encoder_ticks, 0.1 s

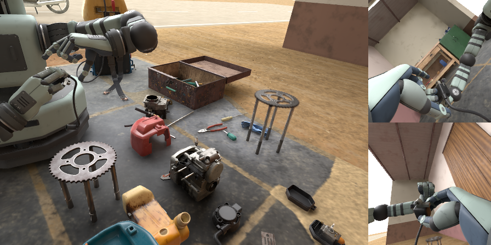R joints 73 -5 102 35 -31 -71 -24, 515 155 445, -71 71 2, 49 47 73, 17, tips 12 26 104, 19 55 105, 5 55 105, -9 36 47. L joints 117 53 58 76 -24 -73 -64, 511 176 469, -6 -66 -75, 1 75 -66, 51, tips 13 4 104, 12 -83 105, 5 -36 62, -8 -34 56. Torso joints 18. Camera 1103 145 646, -73 46 -51, 50 86 6
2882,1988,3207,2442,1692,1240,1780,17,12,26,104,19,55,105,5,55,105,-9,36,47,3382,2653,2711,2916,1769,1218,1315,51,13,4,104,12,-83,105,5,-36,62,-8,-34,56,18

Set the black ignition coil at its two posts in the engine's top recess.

2880,2018,3180,2498,1674,1299,1798,2,15,47,96,18,44,102,4,45,101,-9,36,47,3380,2655,2734,2888,1772,1188,1333,51,13,4,104,12,-83,105,5,-36,62,-8,-34,56,18
